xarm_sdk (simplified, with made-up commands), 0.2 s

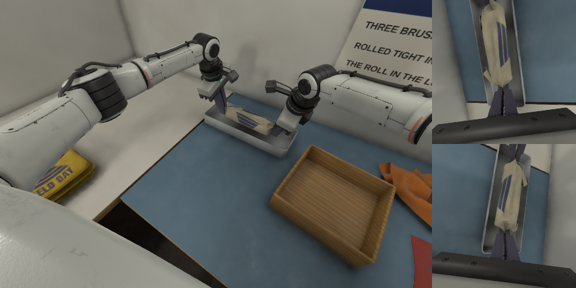R 652 49 64, 31 20 -93, 95 -16 29, 3. L 686 258 63, 27 -11 -96, -95 15 -29, 4. Base. Head 25 48. Camera 141 33 521, 61 28 -74, 42 -91 0
right.set_servo_cartesian([652.1, 48.6, 63.7, 162.8, -13.9, 84.8])
right.set_gripper_position(23)
left.set_servo_cartesian([686.1, 257.6, 63.3, -163.3, -3.7, -100.4])
left.set_gripper_position(24)
base.move(0.0, 0.0, 0.0)
head.move(25.1, 48.0)

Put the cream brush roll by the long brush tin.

right.set_servo_cartesian([658.2, 46.8, 55.6, 161.7, -13.9, 85.3])
right.set_gripper_position(24)
left.set_servo_cartesian([693.0, 256.3, 55.8, -162.4, -3.6, -100.5])
left.set_gripper_position(25)
base.move(-0.2, 0.0, 0.0)
head.move(25.3, 48.0)
